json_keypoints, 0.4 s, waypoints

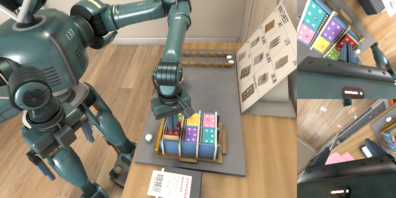R 373 -195 257, 0 0 -100, 0 100 0, 110. L 460 98 121, 1 0 -100, -58 -81 0, 3. Base. Camera 749 -303 706, -50 54 -68, 79 60 -11
{"right": {"points": [373.3, -195.1, 377.4, 373.2, -260.1, 257.4, 373.3, -130.1, 257.4]}, "left": {"points": [459.6, 98.0, 240.8, 453.7, 88.4, 120.8, 467.2, 107.1, 120.9]}, "base": [0.0, 0.0, 0.000]}

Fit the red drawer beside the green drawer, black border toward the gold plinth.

{"right": {"points": [373.6, -194.8, 377.4, 373.5, -259.8, 257.4, 373.6, -129.8, 257.5]}, "left": {"points": [459.3, 97.9, 216.5, 448.5, 81.5, 96.4, 471.9, 114.0, 96.5]}, "base": [-0.4, 0.3, 0.000]}
